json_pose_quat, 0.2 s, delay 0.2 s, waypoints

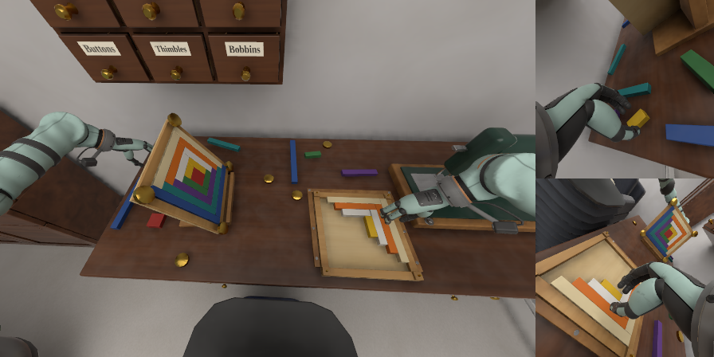R 399 -306 76, 0 0 -100, 0 100 0, 26, tips 13 20 104, 20 59 105, 6 59 105. L 591 448 40, 0 0 -100, -63 78 0, 32, tips 12 -17 104, 20 -61 105, 5 -62 105. Base. Head 3 41. Camera 208 5 511, 57 4 -82, 5 -100 -1
{"right": {"position": [0.399, -0.306, 0.076], "rotation": [0.002, 0.002, -1.000, 0.000], "gripper": 0.026, "thumb": [0.013, 0.020, 0.104], "index": [0.020, 0.059, 0.105], "middle": [0.006, 0.059, 0.105]}, "left": {"position": [0.591, 0.448, 0.040], "rotation": [0.000, -0.334, 0.943, 0.002], "gripper": 0.032, "thumb": [0.012, -0.017, 0.104], "index": [0.020, -0.061, 0.105], "middle": [0.005, -0.062, 0.105]}, "base": [0.000, 0.000, 0.000], "head": [0.051, 0.722]}

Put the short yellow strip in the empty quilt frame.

{"right": {"position": [0.400, -0.307, 0.076], "rotation": [0.001, 0.000, -1.000, -0.003], "gripper": 0.025, "thumb": [0.012, 0.021, 0.104], "index": [0.020, 0.058, 0.105], "middle": [0.006, 0.058, 0.105]}, "left": {"position": [0.594, 0.445, 0.022], "rotation": [0.001, -0.350, 0.937, -0.001]}}
